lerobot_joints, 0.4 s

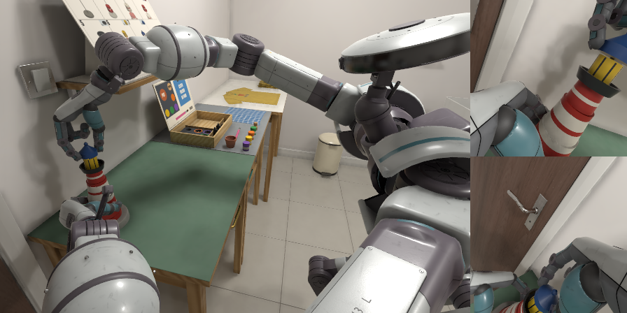R joints 145 15 -96 81 85 -64 42, 851 151 1047, -1 -1 -100, 88 47 -1, 9, tips 4 39 153, 40 81 155, 9 55 87. L joints 120 60 -99 103 65 -11 91, 850 161 870, 15 -85 -50, -99 -16 -2, 65, tips 24 -15 153, 31 -98 154, 6 -103 154. Torso joints 284. Base. Camera 358 620 1359, 19 -85 -49, -97 -23 3
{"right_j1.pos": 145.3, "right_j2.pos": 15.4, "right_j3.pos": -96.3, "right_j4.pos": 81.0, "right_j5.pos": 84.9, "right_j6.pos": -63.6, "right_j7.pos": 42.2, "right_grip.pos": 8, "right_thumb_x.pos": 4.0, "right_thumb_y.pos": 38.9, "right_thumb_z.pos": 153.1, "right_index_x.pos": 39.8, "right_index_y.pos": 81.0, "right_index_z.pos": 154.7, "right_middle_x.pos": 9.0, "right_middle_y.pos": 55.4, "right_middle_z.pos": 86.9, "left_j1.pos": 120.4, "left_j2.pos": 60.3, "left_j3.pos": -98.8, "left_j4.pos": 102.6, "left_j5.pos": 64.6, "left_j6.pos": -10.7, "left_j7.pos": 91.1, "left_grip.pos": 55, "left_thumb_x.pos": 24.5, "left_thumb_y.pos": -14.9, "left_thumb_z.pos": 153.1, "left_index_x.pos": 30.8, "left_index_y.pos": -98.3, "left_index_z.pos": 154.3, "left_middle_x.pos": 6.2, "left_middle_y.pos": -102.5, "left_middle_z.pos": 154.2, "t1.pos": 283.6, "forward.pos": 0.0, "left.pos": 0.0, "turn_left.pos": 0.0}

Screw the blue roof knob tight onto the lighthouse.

{"right_j1.pos": 145.2, "right_j2.pos": 15.2, "right_j3.pos": -96.3, "right_j4.pos": 80.6, "right_j5.pos": 85.0, "right_j6.pos": -63.6, "right_j7.pos": 42.1, "right_grip.pos": 3, "right_thumb_x.pos": 24.7, "right_thumb_y.pos": 49.0, "right_thumb_z.pos": 149.1, "right_index_x.pos": 25.3, "right_index_y.pos": 72.4, "right_index_z.pos": 151.5, "right_middle_x.pos": 9.0, "right_middle_y.pos": 55.4, "right_middle_z.pos": 86.1, "left_j1.pos": 120.0, "left_j2.pos": 59.9, "left_j3.pos": -99.2, "left_j4.pos": 102.1, "left_j5.pos": 64.8, "left_j6.pos": -11.0, "left_j7.pos": 91.2, "left_grip.pos": 42, "left_thumb_x.pos": 23.3, "left_thumb_y.pos": -43.0, "left_thumb_z.pos": 149.0, "left_index_x.pos": 29.1, "left_index_y.pos": -79.7, "left_index_z.pos": 151.3, "left_middle_x.pos": 5.6, "left_middle_y.pos": -92.5, "left_middle_z.pos": 153.0, "t1.pos": 283.3, "forward.pos": 0.0, "left.pos": 0.0, "turn_left.pos": 0.0}
